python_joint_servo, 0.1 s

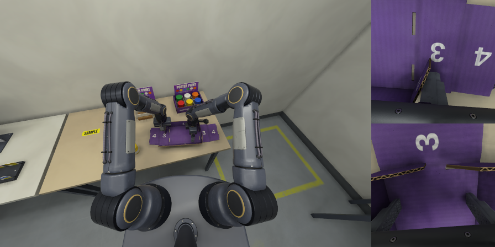R joints -6 66 11 88 -49 41 -41, 496 -56 15, 0 0 -100, -100 -6 0, 108. L joints -10 63 -10 85 -19 35 24, 528 141 20, 1 0 -100, -5 100 0, 0. Torso joints 584. Base. Head -1 55. Camera 43 -2 787, 57 -1 -82, -2 -100 0
right.servo_j([-0.101, 1.159, 0.190, 1.532, -0.850, 0.721, -0.720])
right.gripper.move(0.108)
left.servo_j([-0.176, 1.097, -0.182, 1.488, -0.328, 0.613, 0.413])
left.gripper.move(0.000)
torso.move(0.584)
base.move(0.000, 0.000, 0.000)
head.move(-0.025, 0.962)

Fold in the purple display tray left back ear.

right.servo_j([-0.100, 1.179, 0.179, 1.528, -0.861, 0.697, -0.712])
left.servo_j([-0.245, 1.109, -0.189, 1.513, -0.316, 0.600, 0.474])
torso.move(0.583)
